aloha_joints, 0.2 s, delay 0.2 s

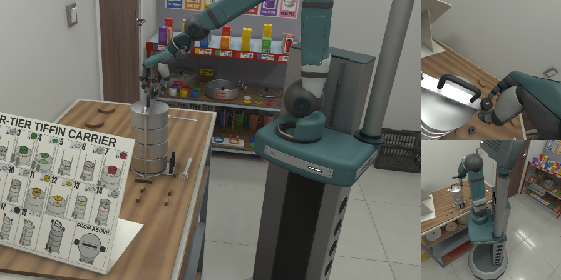R joints 69 -4 130 15 5, 236 -410 1146, 7 -2 -100, 29 -96 4, 20, tips 15 22 124, 15 72 126, 6 43 74. Torso joints 701. Base. Camera 1176 459 1620, -74 -51 -45, -59 80 6
[1.207, -0.071, 2.265, 0.264, 0.091, 0.21, 0.015, 0.022, 0.124, 0.015, 0.072, 0.126, 0.006, 0.043, 0.074, 0.701, 0.000, 0.000, 0.000]

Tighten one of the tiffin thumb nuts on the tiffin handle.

[1.202, -0.114, 2.393, 0.015, 0.032, 0.23, 0.015, 0.021, 0.124, 0.015, 0.073, 0.126, 0.006, 0.043, 0.074, 0.701, 0.000, 0.000, 0.000]
